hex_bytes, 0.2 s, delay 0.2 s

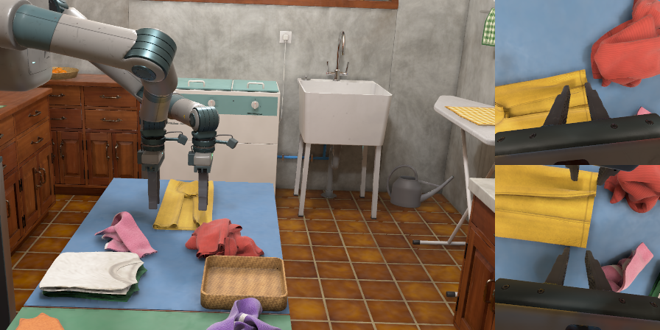R -257 619 1587, 0 100 -1, 0 -1 -100, 34. L -111 619 1589, 0 100 0, 0 0 -100, 33. Base. Camera 1476, 1 30 95, 100 -3 0

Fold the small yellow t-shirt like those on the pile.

88C8227FD800800800BC789382E800800800800BEA77182C800
